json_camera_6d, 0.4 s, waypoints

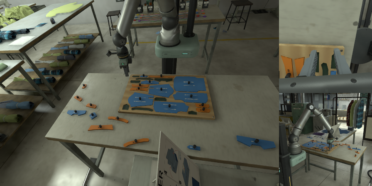R -80 -133 923, 12 70 71, 5 -71 70, 33. Base. Camera 616, -12 -70 -71
{"arm": {"position": [-0.080, -0.133, 0.923], "rotation": [-0.991, 0.051, 0.123, 0.050, -0.714, 0.698], "gripper": 0.033}, "base": [0.000, 0.000, 0.000]}

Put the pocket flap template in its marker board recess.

{"arm": {"position": [-0.240, -0.112, 0.929], "rotation": [-0.933, 0.325, -0.155, -0.337, -0.639, 0.691], "gripper": 0.033}, "base": [0.000, 0.000, 0.000]}
